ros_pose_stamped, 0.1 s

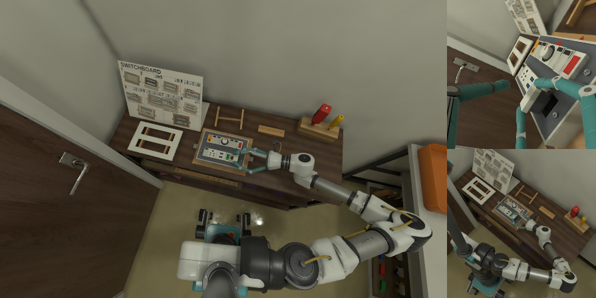R 456 -34 108, 14 95 -28, -5 -27 -96, 44, tips 0 -27 200, 26 14 200, -26 14 200. Base. Camera 161 -4 953, 36 4 -93, 9 -100 -1
pose: {position: {x: 0.4561, y: -0.0341, z: 0.1083}, orientation: {x: -0.796, y: 0.061, z: -0.042, w: 0.600}}
gripper: {position: 0.0445}
thumb: {thumb_x: 0.0000, thumb_y: -0.0269, thumb_z: 0.1996}
index: {index_x: 0.0258, index_y: 0.0138, index_z: 0.1999}
middle: {middle_x: -0.0260, middle_y: 0.0142, middle_z: 0.1999}
base: {forward: 0.0000, left: 0.0000, turn_left: 0.000}

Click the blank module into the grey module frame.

pose: {position: {x: 0.4563, y: -0.0340, z: 0.1080}, orientation: {x: -0.796, y: 0.062, z: -0.043, w: 0.601}}
gripper: {position: 0.0295}
thumb: {thumb_x: 0.0000, thumb_y: -0.0271, thumb_z: 0.1996}
index: {index_x: 0.0060, index_y: 0.0100, index_z: 0.1951}
middle: {middle_x: -0.0059, middle_y: 0.0111, middle_z: 0.1958}
base: {forward: -0.0002, left: 0.0000, turn_left: 0.000}
